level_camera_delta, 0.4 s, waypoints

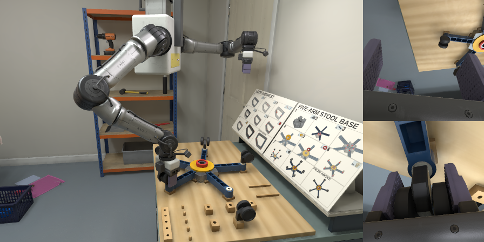R -54 506 820, 0 100 0, 70 0 -72, 50. L 367 94 1303, 0 100 0, -20 0 -98, 94. Base. Camera 1406, 0 29 96, 100 -1 0

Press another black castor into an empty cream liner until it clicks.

R500497500500501500511 L500500500 B500500500
